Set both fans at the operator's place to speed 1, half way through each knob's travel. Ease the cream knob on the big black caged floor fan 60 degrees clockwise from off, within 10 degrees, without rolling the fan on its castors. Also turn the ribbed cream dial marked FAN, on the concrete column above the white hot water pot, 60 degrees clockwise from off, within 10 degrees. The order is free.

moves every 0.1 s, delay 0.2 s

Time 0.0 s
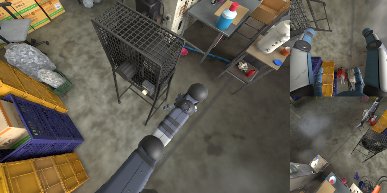C570 R550664293501600501494501400150t500414647i586500647m500586647r414500647e506613244 E544569

hold
R500502500
R500507500e500508500
R500515500e500516500
R500521500e500521500
R500525500e500522500
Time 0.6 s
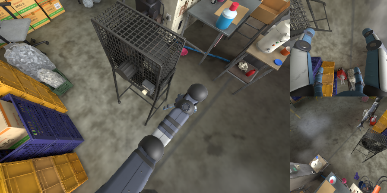C570 R550667293501600500494501400150t500414647i586500647m500586647r414500647e506615243 E544569

R500526500e500522499
R500523500e500521500
R500520500e500521500
R500520500e500521500
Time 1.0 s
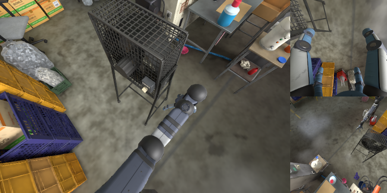C569 R551668297501600501493501400150t500414647i586500647m500586647r414500647e506615247 E544569

R500521500e500521500
R500520500e500521500
R500520500e500521500
R500519500e500521500
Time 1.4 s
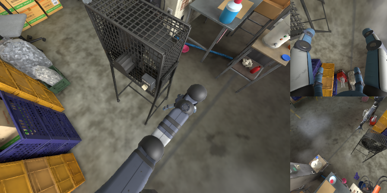C568 R550668294501600501492501400150t500414647i586500647m500586647r414500647e506615244 E544569

R500515500e501520501
R500508500e501512501
hold
hold
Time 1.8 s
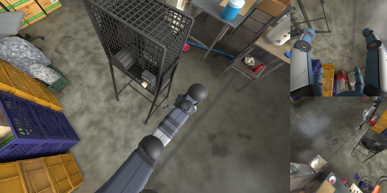C569 R550665294501600501492501400150t500414647i586500647m500586647r414500647e505615245 E544569

hold
hold
R500501500
R500505500503497498500t500504500i496500500m500496500r504500500
R499509500506494496500t500507500i493500500m500493500r507500500
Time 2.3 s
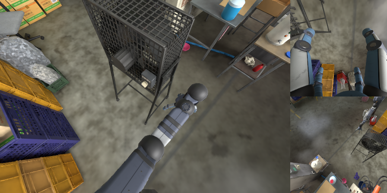C569 R550665294501600501492501400150t500414647i586500647m500586647r414500647e505614245 E544569

R497514500508491495500t500510500i490500500m500490500r510500500
R495515503510489493500t500510500i490500500m500490500r510500500
R492515504510489490500t500509500i490500500m500490500r510500500
R490514504509489489500t500506500i490500500m500490500r510500500
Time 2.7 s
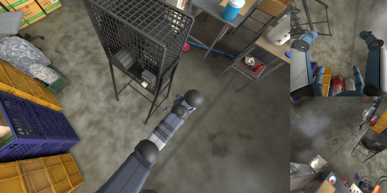C569 R549670295507599513505512401134t500425647i575500647m500575647r425500647e499621239 E544569

R489512504508488488500t500505500i489500500m500489500r511500500
R487510506507488487500t500505500i489500500m500489500r511500500
R485508506507489487500t500507500i489500500m500489500r511500500e473514485
R483507505506490486500t500508500i489500500m500489500r511500500
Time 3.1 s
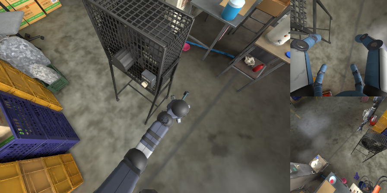C569 R544675297521594527526521406113t500433647i562500647m500562647r438500647e488629231 E544569

R482507504504490485500t500508500i489500500m500489500r511500500
R482506502503490485500t500508500i489500500m500489500r511500500
R481504503502491485500t500508500i489500500m500489500r511500500
R480503502501491485500t500508500i495500500m500495500r505500500
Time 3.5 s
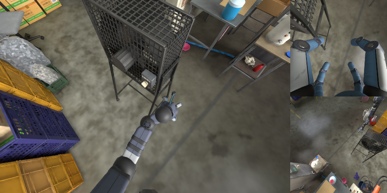C569 R537677300536585538545520413091t500443647i550500647m500550647r450500647e477634224 E544569

R480501502501491484500t500509500i495500500m500495500r505500500
R481501500500491484500t500510500
R481500499499492484500t500505500
R482499500499492483500m500498499r502500499
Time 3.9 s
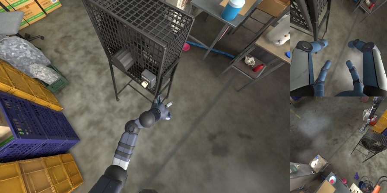C569 R529677300549575545560508420073t500454647i543500647m500543647r457500647e470636216 E544569

R482498500499492483500t500503499m500499499r501500499
R483498499498492484500
R483496500498492484500m500501500r499500500
R484495500498493484500t500501500
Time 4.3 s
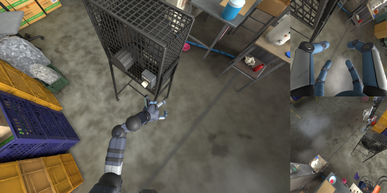C569 R521676300560562550569490428067t500458646i542500647m500541646r459500646e466638210 E544569

R484494501498493484500
R483493503498492483500
R483492503498492483500
R483491504498493484500
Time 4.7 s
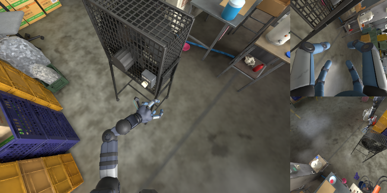C569 R514673301568548556572470437067t500459646i542500647m500542646r459500646e464638207 E544569

R483491505498493484500
R482491507498492484500
R482491507498492483500
R482490509498493483500
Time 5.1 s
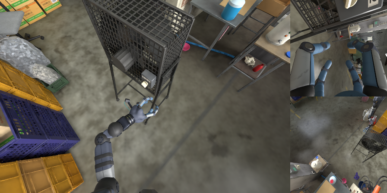C569 R507668303571532562569451447067t500459646i542500647m500542646r458500646e463638206 E544569

R481490510498493484500
R480490512498493484500
R480491512497493484500
R480491514497493483500
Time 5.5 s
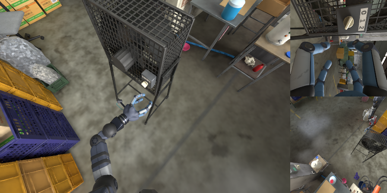C569 R498664307570516569559433456067t500459646i542500647m500542646r458500646e461638209 E544569

R480492516496494483500
R482493517496495484500
R487494515497496488500
R493497510498498492500
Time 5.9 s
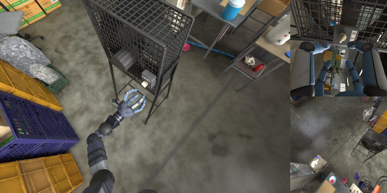C569 R490659315566503575544417465067t500459646i542500647m500542646r458500646e457637214 E544569

R497499505498499496500
hold
hold
R500500500
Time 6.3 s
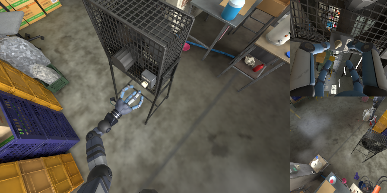C569 R488659317565500576538413468067t500459646i542500647m500542646r458500646e456636217 E544569

hold
hold
R506500507t500503500i495500499m500497500r503500500
R513501515t500504500i494500499m500495500r505500500
R518500520501499500500t500504500
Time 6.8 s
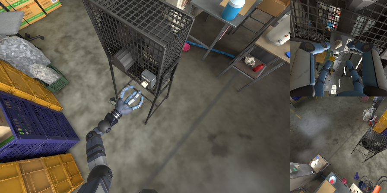C569 R488659318564500576538413468066t500459646i541500647m500541646r459500646e456636218 E544569

R518500521t500504500i495500500m500496500r504500500
R516501518t500504500i496500500m500496500r504500500
R511500515t500504500i496500500m500496500r504500500
R507500509t500504500i496500500m500496500r504500500
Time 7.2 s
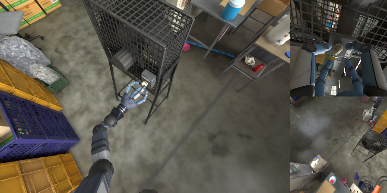C569 R496659327564499577538414467055t500465646i534500646m500536646r464500646e457634224 E544569

R504500505t500504500i496500500m500496500r504500500
R502501502t500504500i496500500m500496500r504500500
Rt500504500i496500500m500496500r504500500
Rt500504500i496500500m500496500r504500500
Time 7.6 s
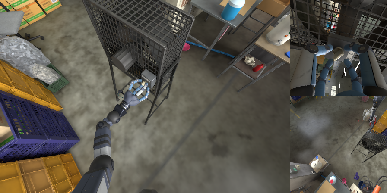C569 R498659330564500577538414468044t500470646i529500646m500531646r469500646e458634226 E544569

Rt500504500i496500500m500496500r504500500
Rt500504500i496500500m500496500r504500500
Rt500504500i496500500m500496500r504500500
Rt500504500i496500500m500496500r504500500
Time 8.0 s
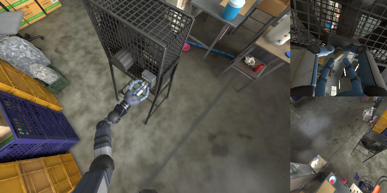C569 R498659330564500577538414468036t500475646i526500646m500527646r473500646e458634226 E544569

Rt500504500i495500500m500496500r504500500
Rt500504500i501500500m500496500r504500500
Rt500504500i501500500m500496500r499500500
Rt500504500m500495500r499500499
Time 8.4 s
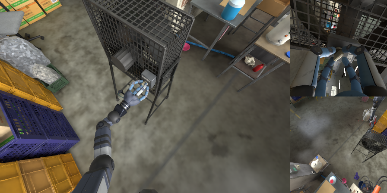C569 R498659330564500577538414468025t500480646i524500647m500522646r477500647e458634226 E544569

Rt500504500m500495500r499500499
Rt500504500m500495500
Rt500504500m500495500r499500500
Rt500504500m500495500
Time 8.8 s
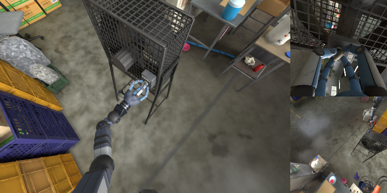C569 R498659330564500577538414468016t500485646i525500647m500517647r476500646e458634226 E544569

Rt500504501m500495500
Rt500504501m500495500
R500500500500500501500t500499500m500495500
R501500500504500505500m500494500
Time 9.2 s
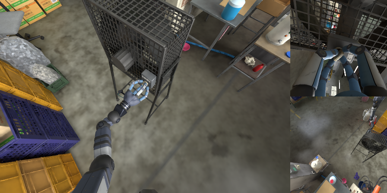C569 R498659330564500577539414468007t500489648i525500647m500512647r475500646e458634226 E544569

R501500500508500510500t500507496i492500497m500493496r506500498
R500500500512500515500t500513494i485500494m500487491r513500495
R500500500516500519500t500514493i482500492m500484489r515500493
R500500500517500520500i483501492r513499494
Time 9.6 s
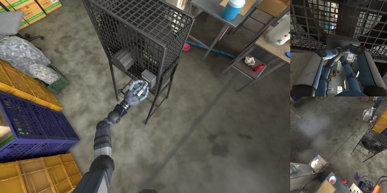C569 R498659330564500577550424459004t500489646i523499647m500510647r477500645e458634226 E544569

R500500499517500521500t500513493i482501491m499482488r515499493
R500499499517500521500t500514493m499481488
R500500499517500521500
R500500499518501521500m500482489
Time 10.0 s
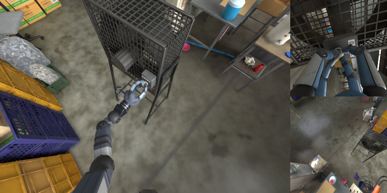C569 R498659330564500577569456443003t500490646i522500646m500509646r478500645e458634226 E544569

R500500499517501520500
R500500499514500516500
R500500499510500512500
R500499499505500507500
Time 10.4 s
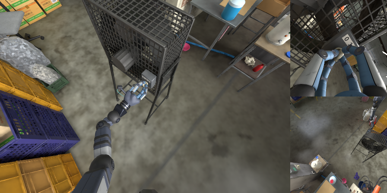C569 R498659330564500577577493436003t500490647i522501646m500510646r478500645e458634226 E544569

R500499499502500502500
Rr516501493
hold
hold
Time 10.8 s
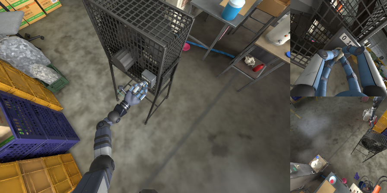C569 R498659330564500577577501436003t500490647i522501646m500510646r478500645e458634226 E544569

hold
hold
hold
hold
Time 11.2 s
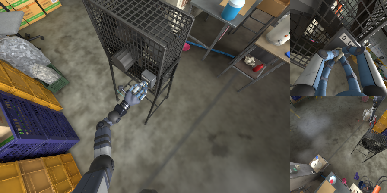C569 R498659330564500577577501436003t500490647i522501646m500510646r478500645e458634226 E544569

hold
hold
Rt500514492m501482489r516502492
hold
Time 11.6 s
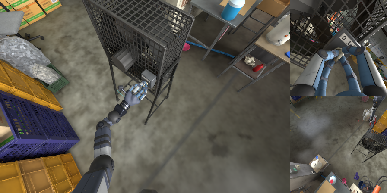C569 R498659330564500577577501436003t500490647i522501646m500510646r478500645e458634226 E544569

hold
hold
hold
hold
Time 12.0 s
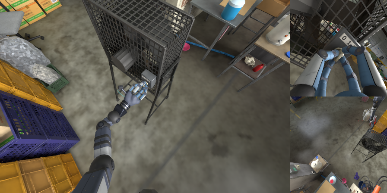C569 R498659330564500577577501436003t500491647i522501646m500510646r478501645e458634226 E544569

hold
Ri483499492m502483490r516503492
hold
hold
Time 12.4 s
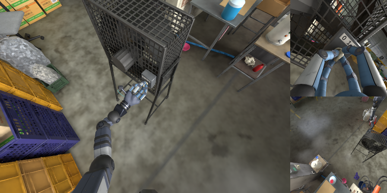C569 R498659330564500577577501436003t500491647i522501646m500510647r478501645e458634226 E544569

hold
hold
hold
hold
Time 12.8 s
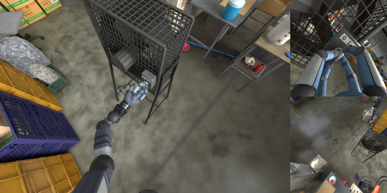C569 R498659330564500577577501436003t500491646i522501646m500510647r478501645e458634226 E544569

hold
hold
hold
hold
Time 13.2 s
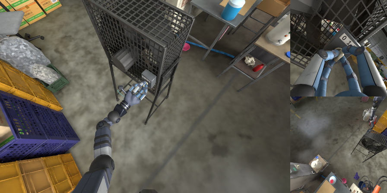C569 R498659330564500577577501436003t500491646i522501646m500510647r478501645e458634226 E544569

Rt500509495i489500495m501488494r511502495
R500500498t500502499i497500499m500497499r503501499
R499500497t500499500i501500500m500501500r499500500
R498500496
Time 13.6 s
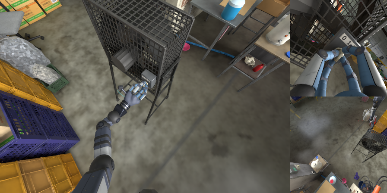C569 R498659330564500577577501436004t500490647i523501646m500511647r477501645e458634226 E544569

R494500492t500500499m500501499
R490500488t500500499i501500499r500500499
R487500484t500497500i504500500m500504500r497500500
R487500481t500490499i508500500m500510500r492500500
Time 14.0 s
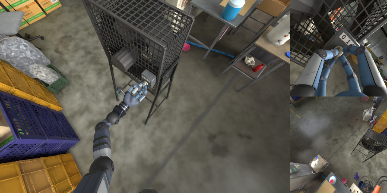C569 R496659327564500577577501436008t500488647i524501646m500512647r476501645e457635223 E544569

R491502479498500502500t500485500i511499501m500514500r488499501
R498504477496499504500t500485500i512499500m500515500r486499501
R509507473493499508500t500487500i512499500m500515500r486499501
R519508469490499511500t500489500i512500500m500513500r487500500
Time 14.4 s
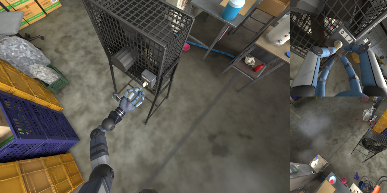C569 R493660316563506577578502437038t500472647i536500646m500526646r463500646e459637214 E544569

R526507469489499512500t500489500i512500500m500513500r487500500
R528505469488499512500t500491500r491500500
R526503469488499512500t500495500i504500500m500506500r496500500
R524502468488499512500r500500501
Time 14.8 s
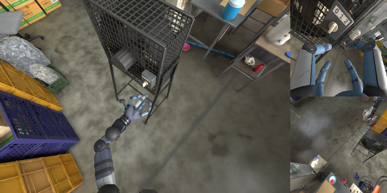C569 R502664304559528575578505437062t500460647i547500646m500539646r450500646e466638196 E544569

R522500467488499512500i499500500r502500500
R520499465487500512500i498500500r503500500
R518499464487501511500i497500500r503500500
R517500463487501511500i496500500r503500500
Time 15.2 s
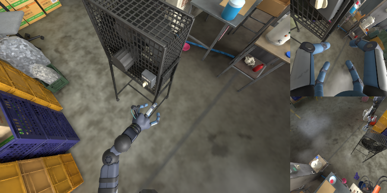C569 R512665287550555567577507437067t500459647i548500646m500542646r451500647e464637184 E544569

R515500462486501510500r503500500
R513499463486502509500i497500500r503500500
R511499468488502508500i497500500r503500500e491501511
R510500472489502507500i497500500r503500500e490501513
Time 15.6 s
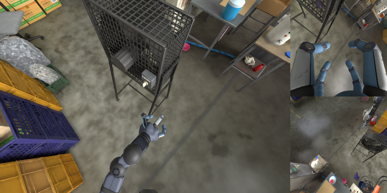C569 R518665272543572555575505434067t500459647i544500646m500542646r454500647e458636184 E544569

R510500472488503507500r503500500
R511497469487503507500r503500500
R511495468486503506500
R510496473488503505500
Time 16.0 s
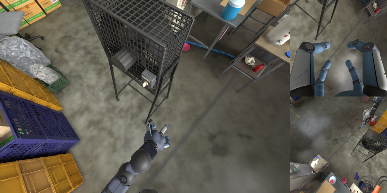C569 R522664259536584540573501431067t500459647i542500646m500542646r457500647e456637190 E544569

R508497481492502504500
R504498491496501502500
R501499498
hold
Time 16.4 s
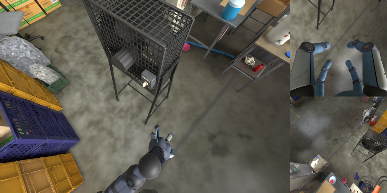C569 R524663250532590528571496429067t500459647i542500646m500542646r458500647e458638195 E544569

hold
hold
hold
hold
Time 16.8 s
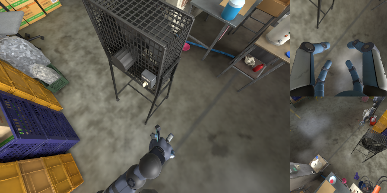C569 R525663250533591527570496429067t500459647i542500646m500542646r458500647e459638195 E544569

hold
hold
hold
hold
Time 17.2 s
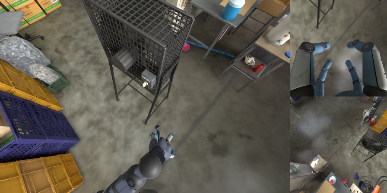C569 R525663250533591527570496429067t500459647i542500646m500542646r458500647e459638195 E544569

hold
hold
hold
hold
